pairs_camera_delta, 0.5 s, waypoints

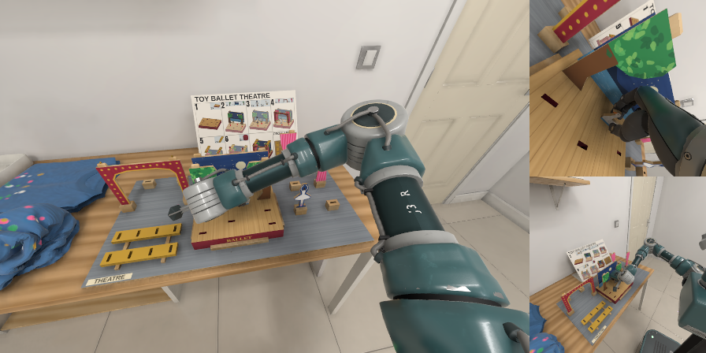R -70 67 588, 38 50 78, -18 -79 59, 13, tips 15 32 125, 24 61 125, 6 60 125, -10 40 66, -21 40 59. Base. Head -17 40. Camera 501, 0 -77 -64

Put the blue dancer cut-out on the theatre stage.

position x=+0 y=-11 z=-12 rotation rx=+10.8 ry=-1.2 rz=+1.6 grip=+1 thumb thumb_x=+0 thumb_y=+0 thumb_z=+0 index index_x=+0 index_y=+0 index_z=+0 middle middle_x=+0 middle_y=+0 middle_z=+0 ring ring_x=+0 ring_y=+0 ring_z=+0 little little_x=+0 little_y=+0 little_z=+0 | base forward=+0 left=-1 turn_left=+0.0 | head pan=+0.1 tilt=+0.0
